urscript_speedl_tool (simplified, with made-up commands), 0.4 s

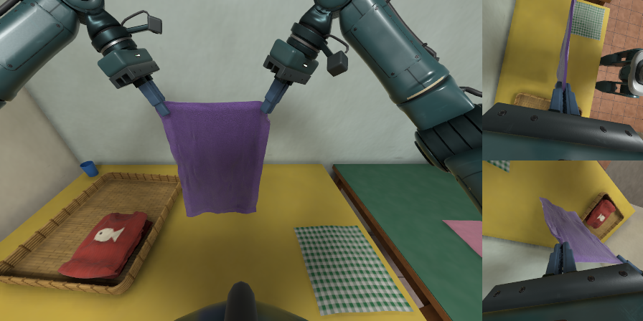R 62 124 382, -41 91 11, -69 -23 -68, 4. L -180 129 382, 42 91 0, 0 0 -100, 3. Base. Head 0 36. Camera 607, 0 59 81, 100 0 0

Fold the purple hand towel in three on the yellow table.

right: speedl(in_tool([0.000, 0.000, 0.000, 0.00, 0.00, 0.00]), a=5)
right: rq_move(255)
left: speedl(in_tool([0.000, 0.000, 0.000, 0.00, 0.00, 0.00]), a=5)
left: rq_move(255)
set_base([0.000, 0.000, 0.000])
set_head([0.00, 0.00])
